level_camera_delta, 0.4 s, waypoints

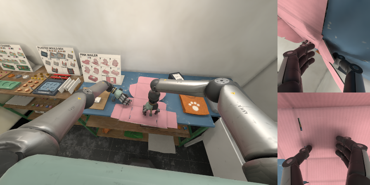R 98 697 385, -1 100 0, -99 -1 13, 66, tips 0 -42 145, 23 41 147, 0 41 147, -23 41 146. L -85 685 499, 82 50 -30, 4 47 88, 48, tips 0 33 144, 23 -33 146, 0 -33 146, -23 -33 146. Base. Head 6 49. Camera 1538, 0 76 65, 100 0 0

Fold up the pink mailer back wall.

R502509498500499500501t500498500i500503501m500500500r500500500 L542490486501509499505t500503501i500498501m500498501r500498501 B500500500 E501500
